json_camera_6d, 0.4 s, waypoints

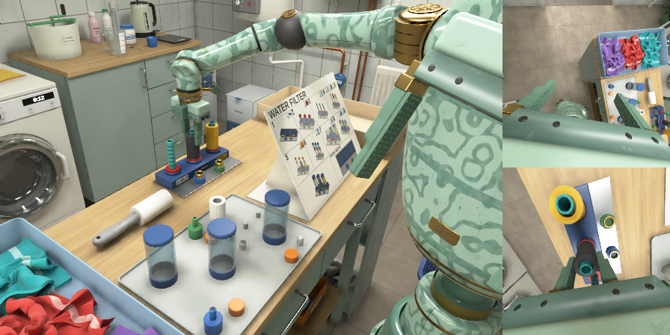R -172 -85 1092, -2 85 52, 78 34 -53, 37. L 124 30 262, -43 82 36, -51 -56 65, 110. Base. Camera 598, 3 -86 -51
{"right": {"position": [-0.172, -0.085, 1.092], "rotation": [0.628, -0.393, 0.671, 0.778, 0.343, -0.527], "gripper": 0.037}, "left": {"position": [0.124, 0.030, 0.262], "rotation": [-0.741, -0.095, -0.665, -0.513, -0.558, 0.652], "gripper": 0.110}, "base": [0.000, 0.000, 0.000]}

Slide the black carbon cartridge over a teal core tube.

{"right": {"position": [-0.172, -0.085, 1.092], "rotation": [0.628, -0.395, 0.670, 0.778, 0.342, -0.527], "gripper": 0.049}, "left": {"position": [0.124, 0.030, 0.262], "rotation": [-0.740, -0.094, -0.666, -0.517, -0.554, 0.653], "gripper": 0.110}, "base": [0.000, 0.000, 0.001]}
